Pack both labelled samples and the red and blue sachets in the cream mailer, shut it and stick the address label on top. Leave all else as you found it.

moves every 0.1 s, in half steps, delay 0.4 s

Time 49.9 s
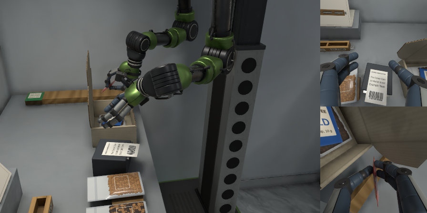C526 R447626552426566514435425512001t500492644i512509646m488511646e526579617 L460608454424564496495500600065t500541645i512459647m488459647e550578510

R495550415499520498500
R487568450
R486576472
R490576489
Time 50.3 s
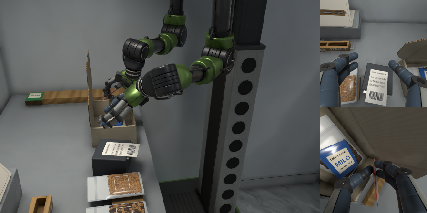C526 R449627532431567527438426524001t500492644i512509646m488511646e513579596 L460608453424564496495500600065t500541645i512459647m488459647e550578510

R495568497
R498548501
hold
hold
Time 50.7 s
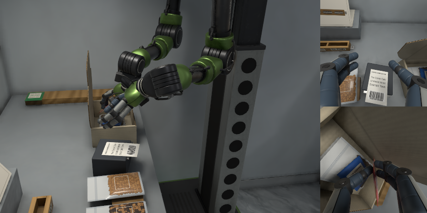C526 R448636518435567535440426531001t500492644i512509646m488511646e508577583 L460608453424564496495500600065t500541645i512459647m488459647e550578510

Ri500491496m500492497
R501500502498500500500
hold
hold
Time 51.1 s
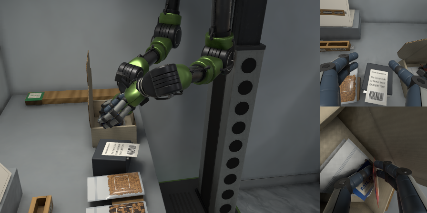C526 R447644517435568534440426531002t500491644i512509646m488512646e507577581 L460608453424564496495500600065t500541645i512459647m488459647e550578510

hold
Rt500506498i500494498m500494498
Rt500502499i500498499m500498499
Rt500499500i500501500m500501500
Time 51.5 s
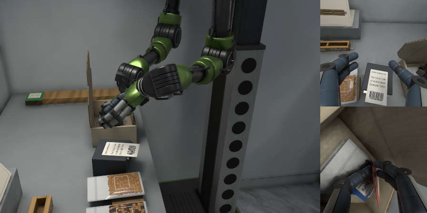C526 R447645517435568534440427531002t500491644i512508646m488512645e507577581 L460608453424564496495500600065t500541645i512459647m488459647e550578510

Rt500498500i500502500m500502500
Rt500497500i500503500m500503500
Rt500496500i500504500m500504500
Rt500487500i500512500m500512500
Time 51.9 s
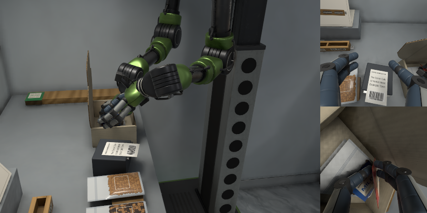C526 R447645517435568534440427531002t500491644i512509646m488512646e507577581 L460608453424564496495500600065t500541645i512459647m488459647e550578510

Rt500488501i500512501m500509501
hold
hold
R506498499t500498500i500502500
